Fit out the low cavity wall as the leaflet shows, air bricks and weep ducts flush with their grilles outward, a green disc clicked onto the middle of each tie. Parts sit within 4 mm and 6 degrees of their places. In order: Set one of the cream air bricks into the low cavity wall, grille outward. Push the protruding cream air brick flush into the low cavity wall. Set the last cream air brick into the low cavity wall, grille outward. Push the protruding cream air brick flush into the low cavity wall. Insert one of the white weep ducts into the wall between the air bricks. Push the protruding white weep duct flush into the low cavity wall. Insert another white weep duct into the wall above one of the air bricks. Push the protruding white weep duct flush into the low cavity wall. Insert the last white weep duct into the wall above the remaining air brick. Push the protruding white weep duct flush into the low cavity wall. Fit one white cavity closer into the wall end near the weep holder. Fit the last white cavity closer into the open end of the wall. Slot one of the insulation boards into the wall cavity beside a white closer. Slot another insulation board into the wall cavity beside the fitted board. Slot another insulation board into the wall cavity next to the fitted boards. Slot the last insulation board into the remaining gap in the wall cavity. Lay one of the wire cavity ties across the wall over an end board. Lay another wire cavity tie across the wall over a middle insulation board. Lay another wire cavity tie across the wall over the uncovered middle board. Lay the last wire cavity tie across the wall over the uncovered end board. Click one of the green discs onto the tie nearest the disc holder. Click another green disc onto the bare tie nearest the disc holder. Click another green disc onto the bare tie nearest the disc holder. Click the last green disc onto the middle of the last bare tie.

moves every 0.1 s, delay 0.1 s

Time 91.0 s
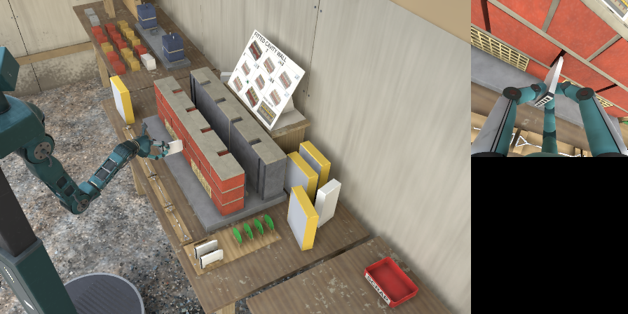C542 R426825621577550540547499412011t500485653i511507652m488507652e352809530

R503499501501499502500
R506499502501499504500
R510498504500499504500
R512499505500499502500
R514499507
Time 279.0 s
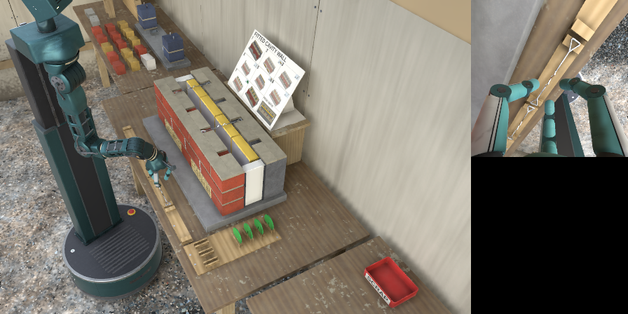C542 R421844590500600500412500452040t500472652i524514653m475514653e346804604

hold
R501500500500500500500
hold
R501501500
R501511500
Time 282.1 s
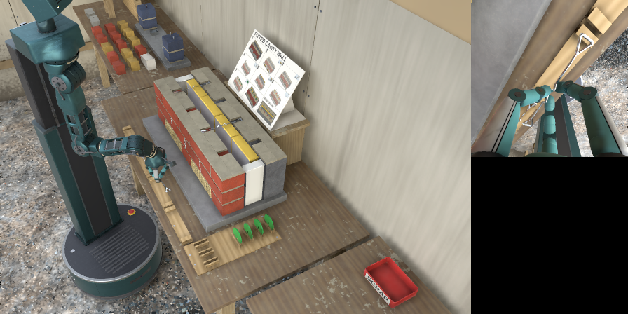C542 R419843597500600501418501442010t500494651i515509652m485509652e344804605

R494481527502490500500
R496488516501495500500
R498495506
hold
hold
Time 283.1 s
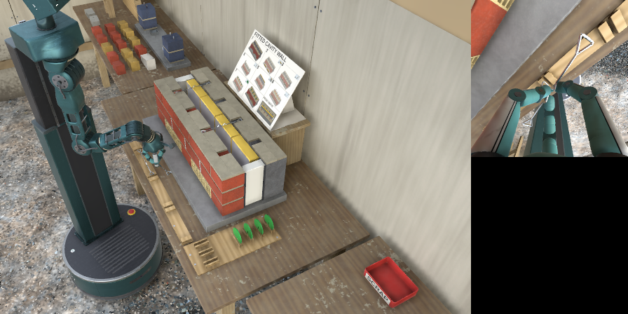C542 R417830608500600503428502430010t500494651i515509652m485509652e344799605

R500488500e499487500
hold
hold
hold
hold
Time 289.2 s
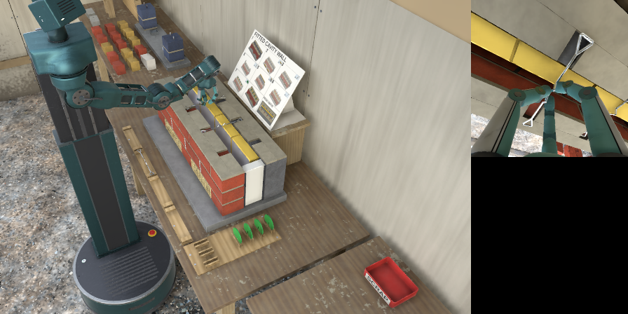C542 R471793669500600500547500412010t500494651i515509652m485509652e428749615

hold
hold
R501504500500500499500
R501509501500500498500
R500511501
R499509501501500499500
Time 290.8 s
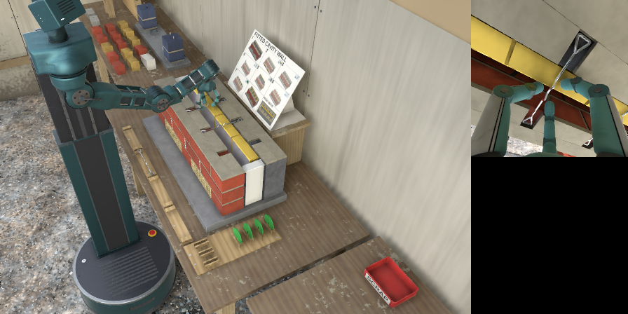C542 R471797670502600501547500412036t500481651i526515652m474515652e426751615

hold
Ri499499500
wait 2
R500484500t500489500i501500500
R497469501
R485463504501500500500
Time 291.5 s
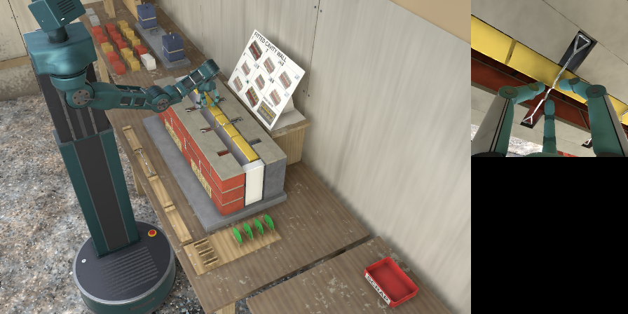C542 R472793670502600501547500412036t500476652i524514652m476514652e427750615

R469468508503501500500
R455478510505503501500
R447488508507504501500
R445496502510505501500
R445500496512505501500
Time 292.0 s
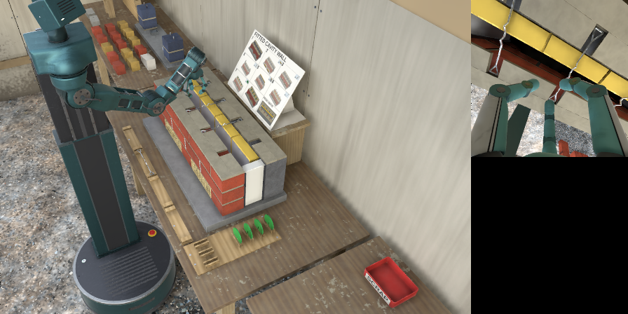C542 R455781673502600508543507410040t500471652i525514652m476514652e419760616

R446504488512504501500
R447508483511503501500
R450514480509502500500
R454519478507500500500
R459527476505497499500
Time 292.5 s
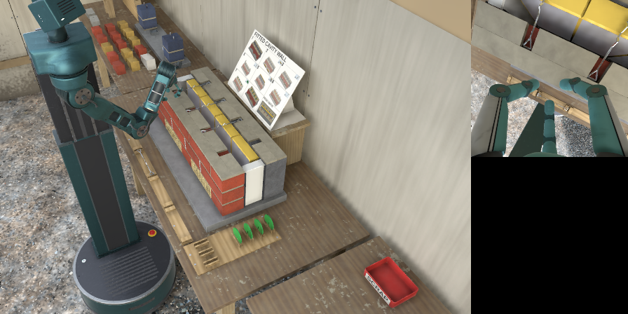C542 R427784668503596528537525411040t500471652i525514652m476514652e400781604

R465533475502494499500
R470539475498491498500
R474542476495489498500
R478544478492487498500
R482545479490485498500
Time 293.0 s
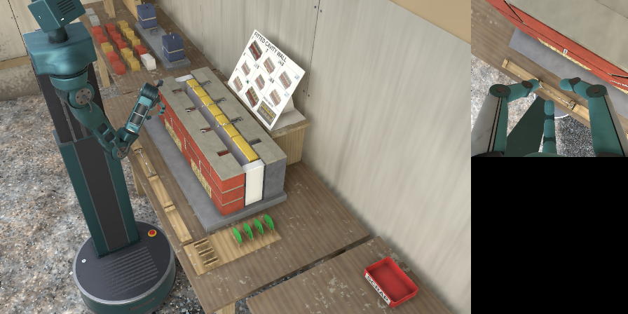C542 R408804654502596528550524417040t500471652i525514652m476514652e379794584

R485544480489484498500
R487543481489484498500
R488544482489484499500
R488546481489484499500
R488548482491485499500
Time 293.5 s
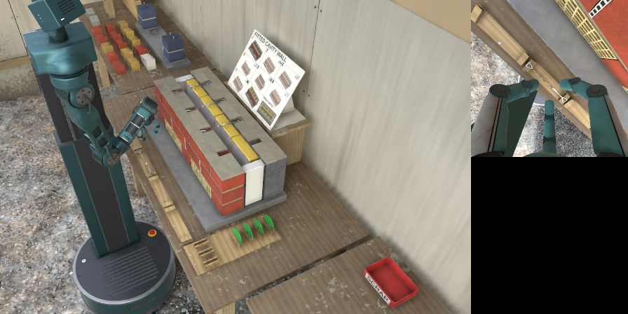C542 R401825644500599511571508430040t500471652i525514652m476514652e374795579

R489548483493487499500
R492542487495490500500
R495533492497493500500
R498518497499496500500
R500506499
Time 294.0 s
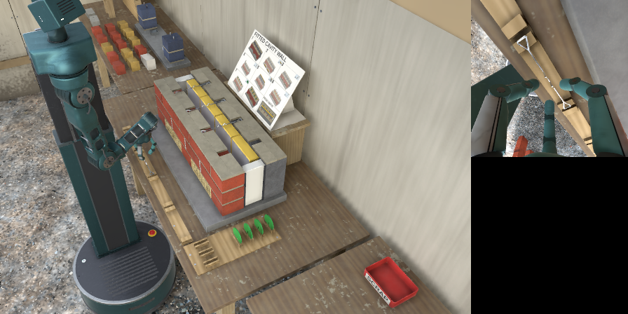C542 R396848636500600500584500446040t500471652i525514652m476514652e370796575

hold
hold
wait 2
R500511501501501500500
R500521501
R500523500
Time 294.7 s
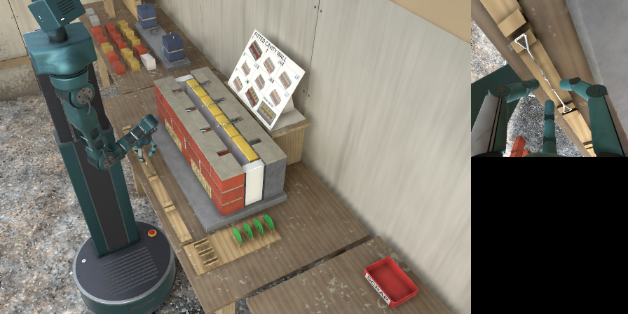C542 R396852636500600500584500446040t500471652i525514652m476514652e370796575

R500517500
R500510500
hold
R500500500
hold
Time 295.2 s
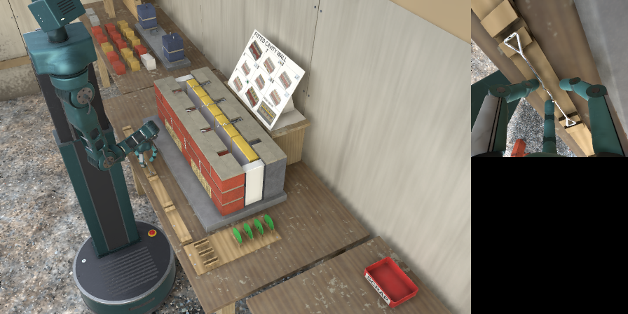C542 R396858636500600500584500446040t500471652i525514652m476514652e370796575

Rt500509500i491495500m509495500
Rt500513501i491495502m510494501
Rt500511500i490494501m509495500
Rt500505500i488493498
Ri487493496
hold
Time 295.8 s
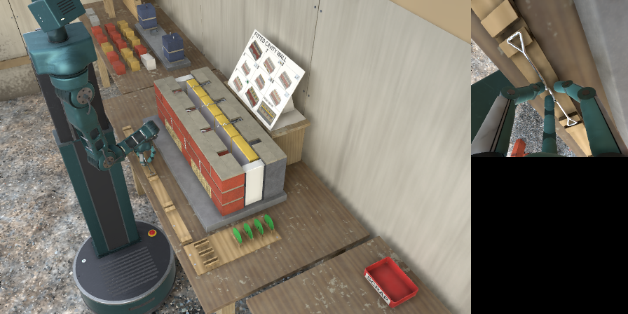C542 R396858636500600500584500446016t500484653i513508653m485508653e370796575

Ri492496497
Rt500501500i489494495
Ri486492492m502499500
Rt500502499i484491490
Rt500503498i482490487m503498499
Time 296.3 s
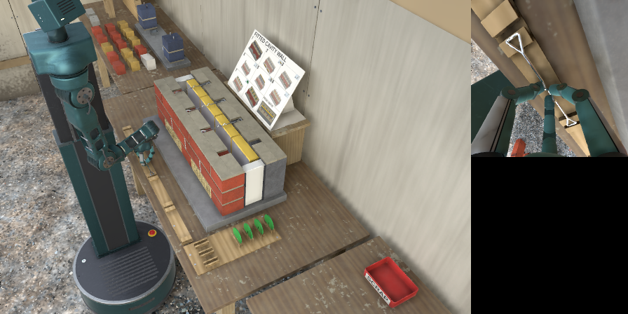C542 R396858636500600500584500446011t500483653i506504652m485509653e370796575

Rt500504498i482489487m504498499
Rt500505498m505497498
R500498500
R500488500
R500477500500501499500
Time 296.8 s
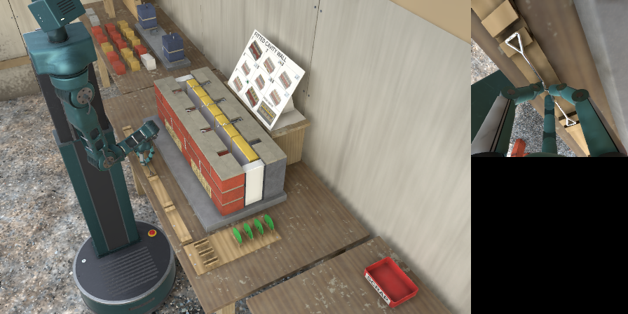C542 R396856636500600500584500446010t500484653i506504651m486508653e370796575

R500468501500505499500
R500465502499510499500
R501466503500512499500
R502469503500512499500
R502481502500508500500
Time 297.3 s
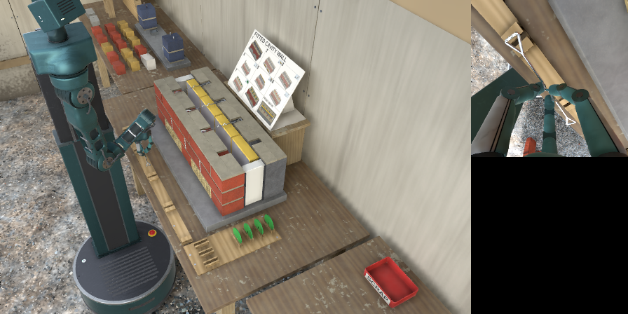C542 R397841637502600500576499435010t500484653i506504651m486508653e369796575

R501493501
hold
hold
R501486502501505499500
R503471504502511498500
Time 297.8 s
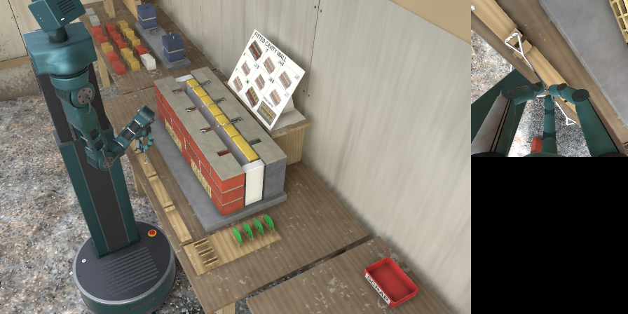C542 R397837637502600500573499431010t500484653i506504651m486508653e370796575

R504459506504515498500
R504455507505517499500
R506453508506518499500
R509454507507518499500
R513454505508517499500
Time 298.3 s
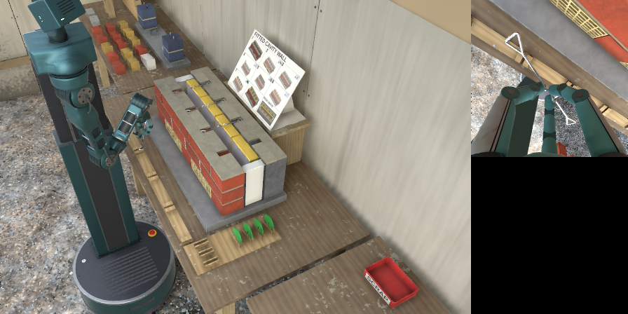C542 R400815641505600508550504413010t500484653i506504651m486508653e372796578

R518455502509517500500
R525458499509517501500
R532461497509517501500
R539466493509516501500
R544471490508516502500
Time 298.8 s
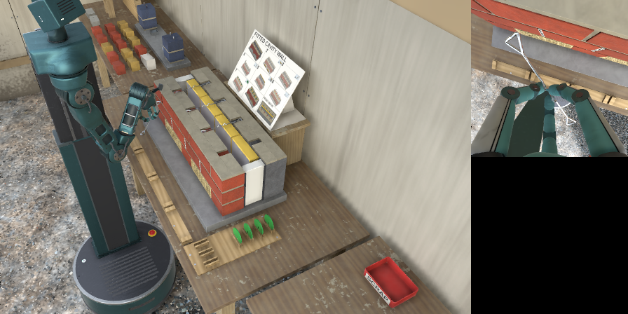C542 R412793642509597522521519404010t500484653i506504651m486508653e381793585

R548477488507515503500
R550482486506515503500
R551487484505514503500
R552491484503513503500
R552494483501513504500
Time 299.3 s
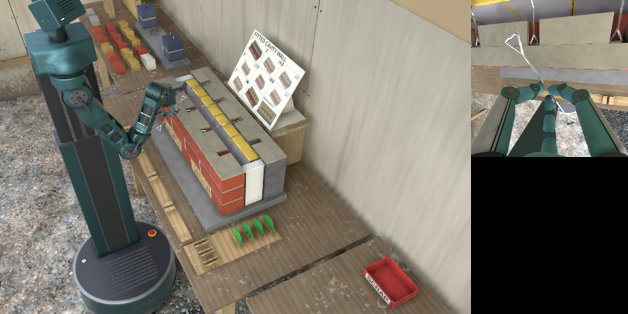C542 R441783634510595530492531405010t500484653i506504651m486508653e399788585

R552496483499512504500
R552497482497511504500
R552497481496511504500
R552497480494510504500
R551497480493509504500
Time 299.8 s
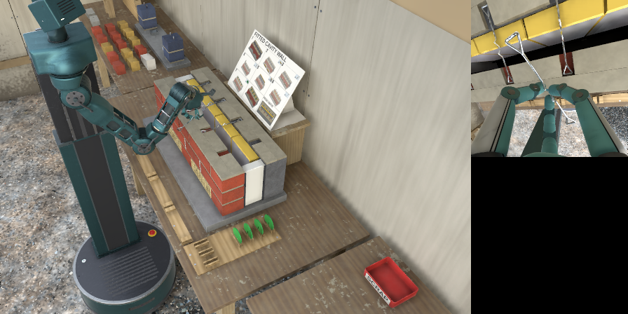C542 R465781626508597525472526408010t500484653i506504651m486508653e413781584

R550498479493509504500
R550498477492509503500
R549498474492508503500
R547497472492507502500
R544498468492506502500
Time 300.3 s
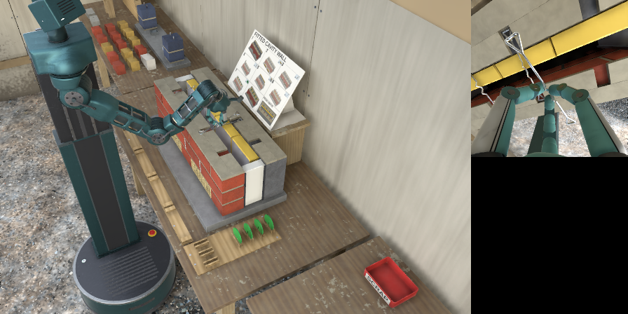C542 R494780612502600509456509411010t500484653i506504651m486508653e432763581

R540501465493506501500
R534511465495505501500
R527523468496505500500
R516531479497504500500
R507531491
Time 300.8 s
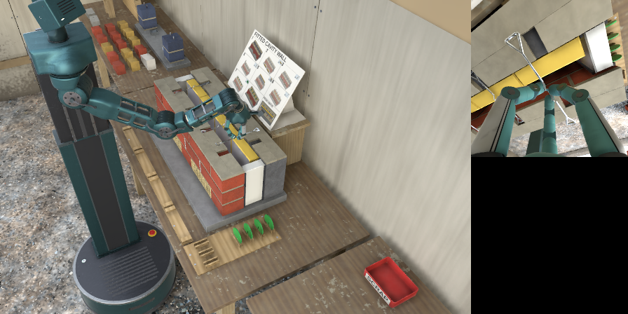C542 R510788595500600500447500415010t500484653i506504651m486508653e439754576

R501520498500501499500
R500507500500501499500
hold
hold
R500505501499499501500
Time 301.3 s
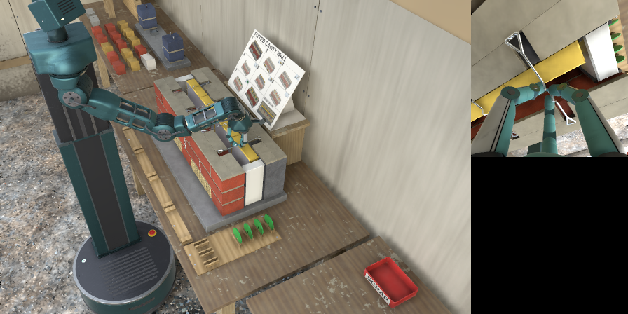C542 R510793595500600500446500416010t500484653i506504651m486508653e438756575

R500510501499499502500
R500511501
R500509501
hold
R499502500
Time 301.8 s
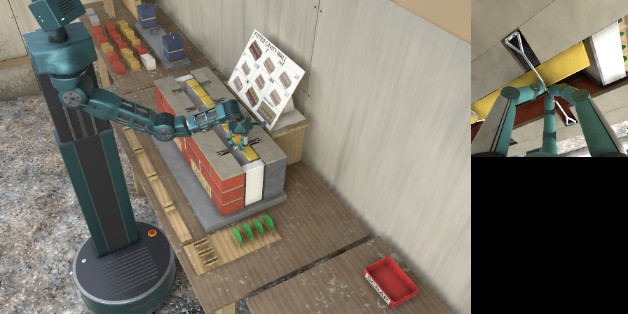C542 R510797595498600499447498415010t500484653i506504651m486508653e438756576

hold
hold
Rt500488500i509505500m491505500
Rt500486498m491505499
Rt500488496i509505499m491505498
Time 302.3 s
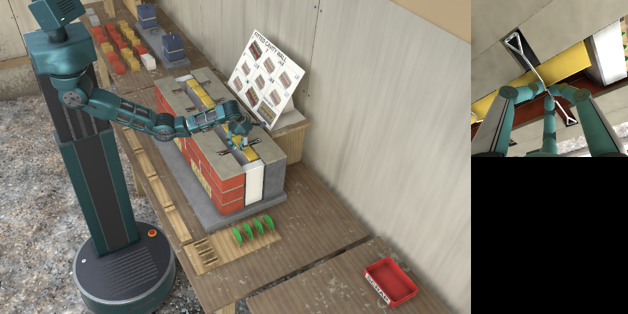C542 R510797595498600499447499415018t500478652i509505651m482510653e438756576

Rt500491499i508505501m493504500
Rt500499501i503502501m497502500
Rt500503503i500500502m500500501
hold
hold
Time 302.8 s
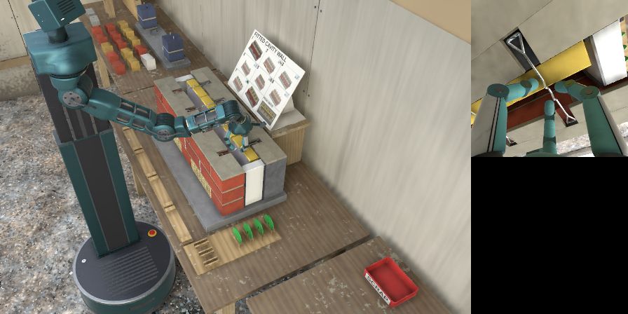C542 R510797595498600499447499415035t500471652i516510652m475514652e438756576

hold
Rt500501500
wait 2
R500487500t500503500i506503500m503498500
R500475499500500501500
R500465495501501503500
R498464490503502505500
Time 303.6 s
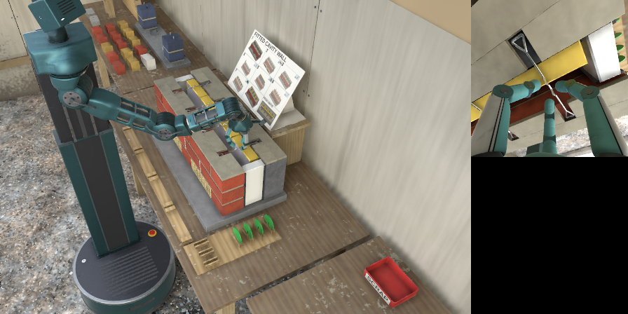C542 R510791595498600499447498415032t500475653i520511653m479512653e440752575

R498467487503503506500
R498474488503502505500
R499485493502501503500
R499495498
hold
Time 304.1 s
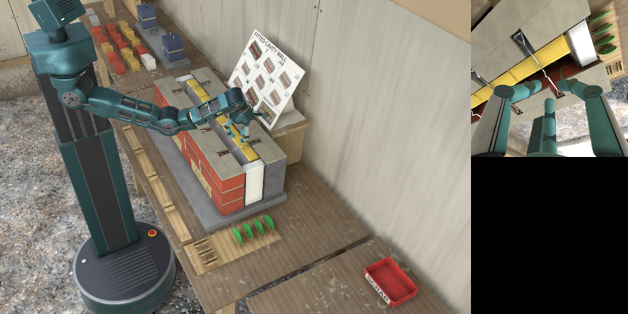C542 R509778590490599504445498417032t500476652i521512653m479512653e444745572

hold
hold
B506500501
B515500504
B527500507
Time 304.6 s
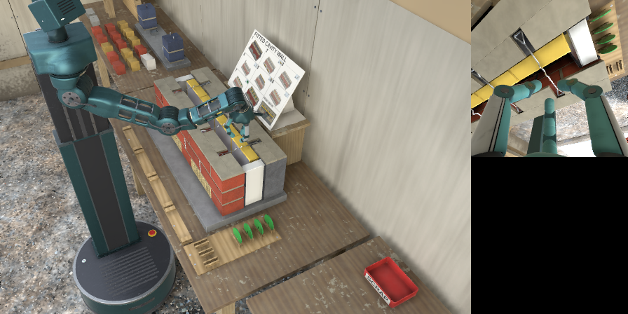C542 R509778590490599504445498417032t500476652i521512653m479512653e444745571

B537500509
B547500511
B555501514
B561501516
B566501516
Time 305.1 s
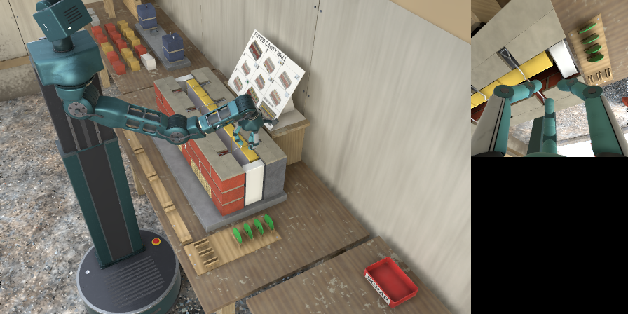C542 R521778576490599504448498415032t500476652i521512653m479512653e459745552

B569501515
B571501516
B569501516
B566501515
B561501515
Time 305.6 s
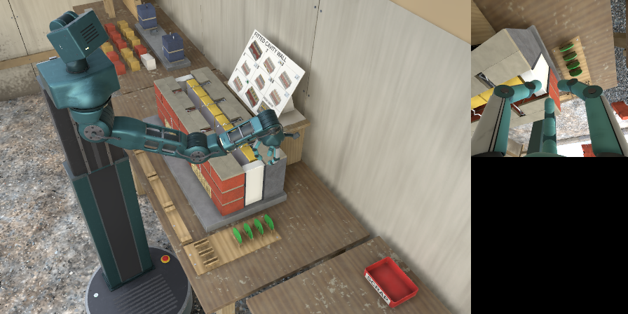C542 R538778556490599503452498412032t500476652i521512653m479512653e475745532

R499499502 B555501513
B548501511
B539500508
B528500505
B516500504
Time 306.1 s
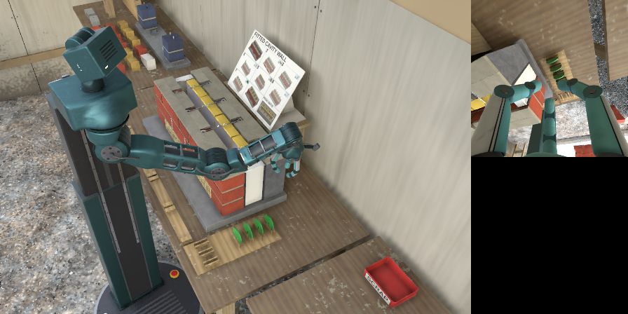C542 R554778539489599503457498410032t500476652i521512653m479512653e492745512

hold
R497499504499500500500
R498499503
hold
hold
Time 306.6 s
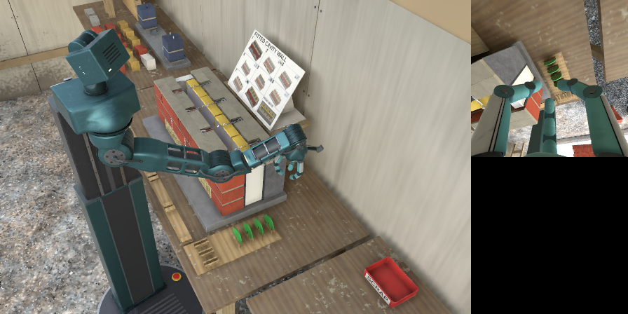C542 R554778539489599502457497410032t500476652i521512653m479512653e493745511

R496513497500499500500
R490525497500497499500
R483537498500495499500
R481542498500493498500
R480547496500491498500
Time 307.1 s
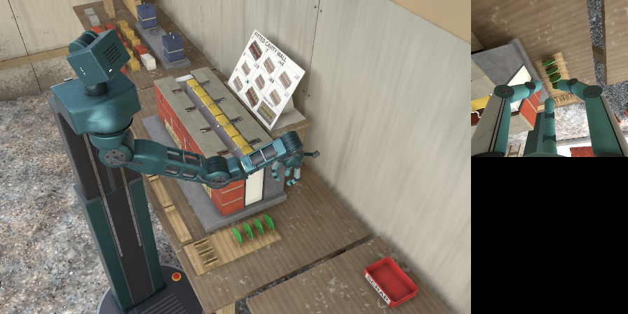C542 R551787538490600502461498408032t500476652i521512653m479512653e489753510

R481547495500489497500
R481547495500488497500
R480547496500487497500
R480547496500488497500
R480547496500489497500
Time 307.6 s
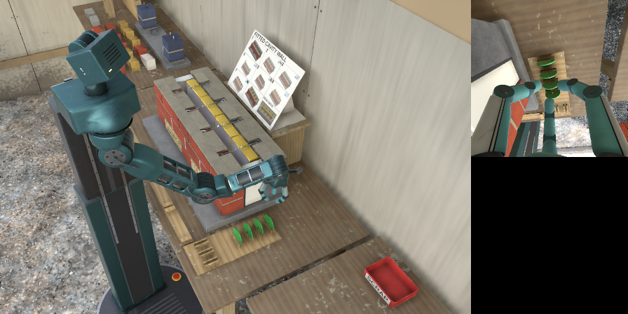C542 R541811536495600500479499402032t500476652i521512653m479512653e477769508

R481546496500491497500
R482544496500492498500
R487537497500495499500
R492528498500497499500
R496515499
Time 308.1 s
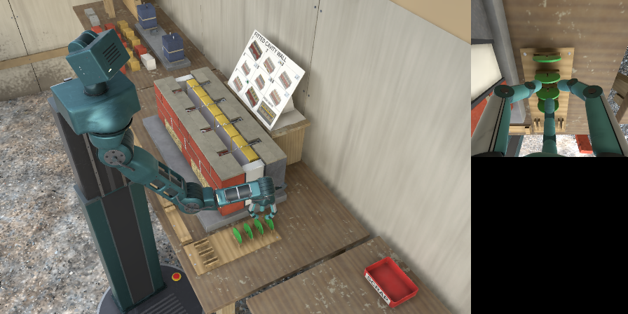C542 R532835534500600500495500400032t500476652i521512653m479512653e466779506

hold
hold
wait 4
R500499501
hold
hold
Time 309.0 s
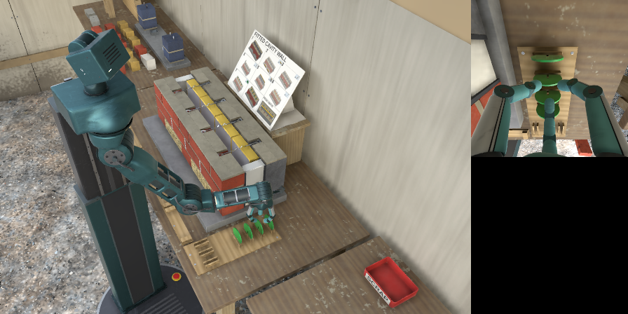C542 R531838534500600500496500400032t500476652i521512653m479512653e465780506

hold
R499512501
R499522503
R499524502
R500518501500499500500
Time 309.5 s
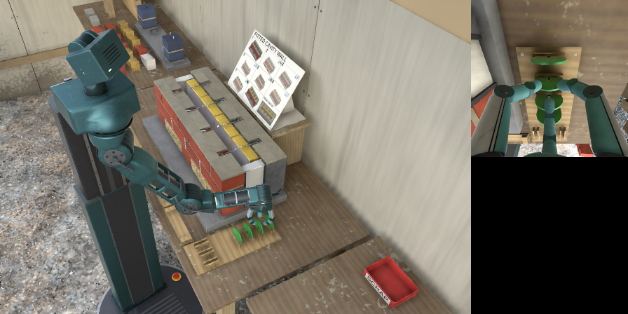C542 R531843534500600500496500400032t500476652i521512653m479512653e465780506

R499510500
hold
hold
hold
hold
R500501500t500515500i491495501m512493498
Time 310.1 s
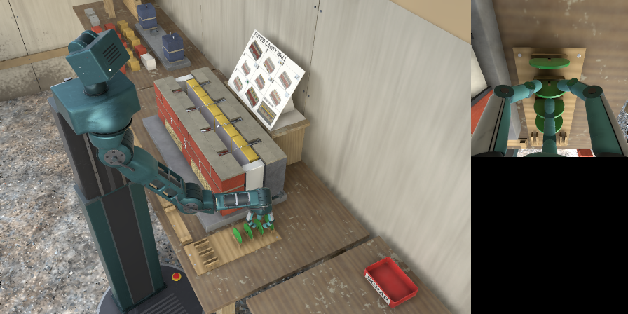C542 R531847534500600500497500400032t500476652i521512653m479512653e466779506

hold
R500500500t500513499i490494500m513493497
Ri491495499m511494497
Rt500504499m513492495
Rt500506499i494497498m514492494
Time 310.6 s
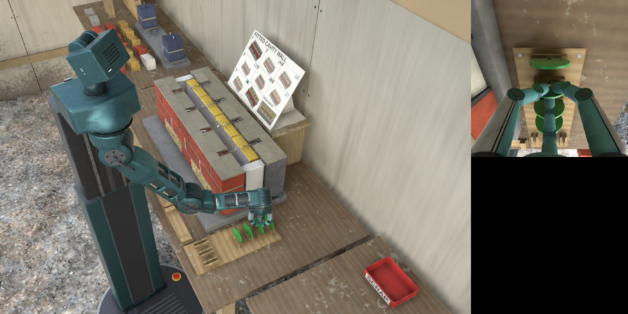C542 R531847534500600500497500400006t500489653i511506654m490506652e466779506

Rt500508498i492495496m514492493
Rt500510496i489494493
Rt500511494i487492492
Rt500512493i486492491
hold
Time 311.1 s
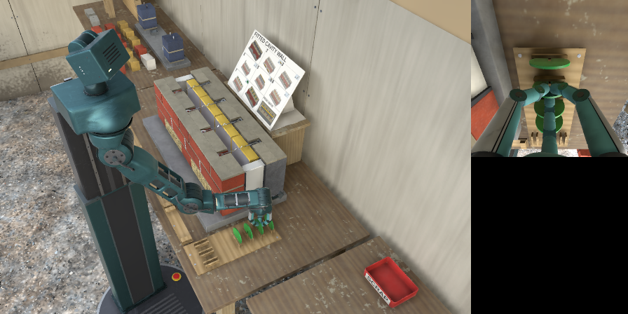C542 R531847534500600500497500400002t500492653i508505653m490505653e466779506

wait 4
R500501500
hold
hold
R500489500
R500476500
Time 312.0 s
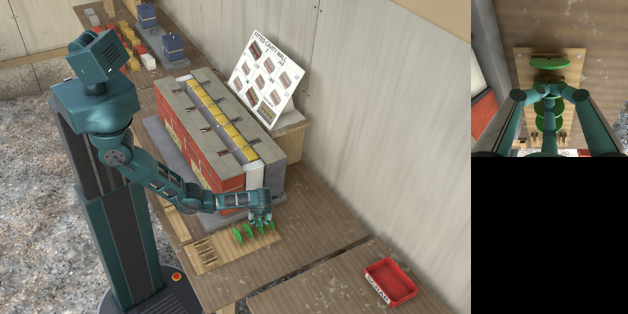C542 R531847534500600500497500400001t500492653i507504652m490506653e466779506

R501466500
R501464500501501500500
R502463502501502500500
R503465503500503500500
R503478502
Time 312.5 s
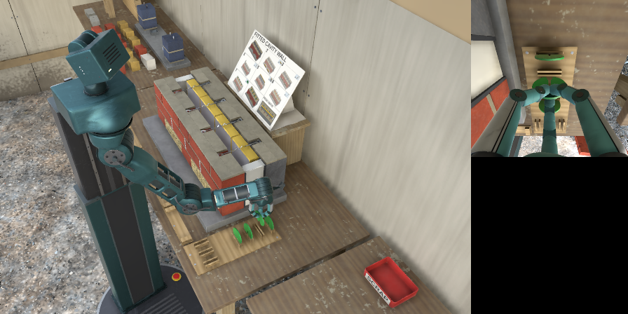C542 R531831535500600501495501400001t500493652i507504652m490506653e465780506

R501492501
hold
R500500500
R501497500
R504483502500503499500
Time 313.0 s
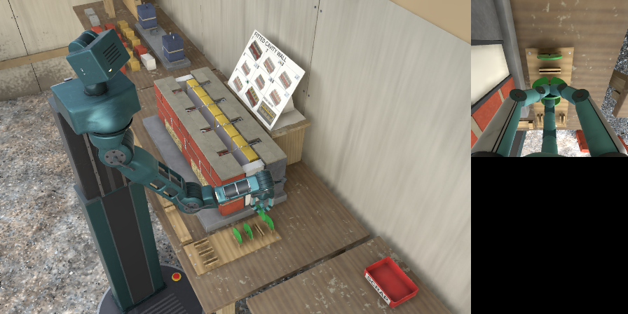C542 R532826535500600500494500400001t500493652i507504652m490506653e467779507

R508467506500506499500
R513455510500509498500
R516450512500511498500
R517447514501512498500
R517447517501512498500
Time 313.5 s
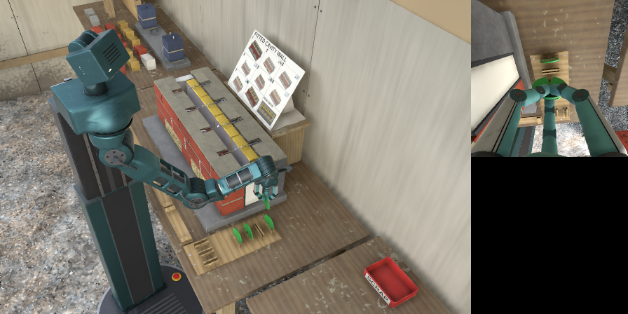C542 R538806540503600500480501402001t500493652i507504652m490506653e474772510

R515448521500510498500
R512450525500508499500
R507453531
R501457537
R492465542500497500500
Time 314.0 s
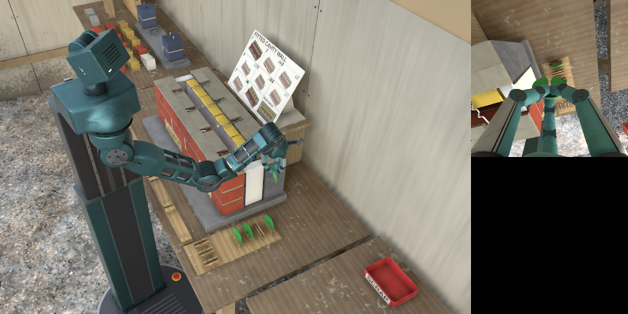C542 R544780553505600500466502406001t500493652i507504652m490506653e483758521

R483474546500493501500
R473485547500490501500
R466493546500488502500
R462502543500488502500
R460507540500488502500
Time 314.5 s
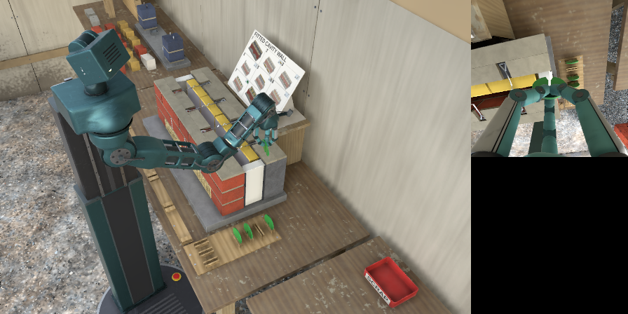C542 R532770576503600501481501402001t500493652i507504652m490506653e480754535

R458512538500489502500
R460514535500491502500
R468516528
R478516520500498501500
R488511510
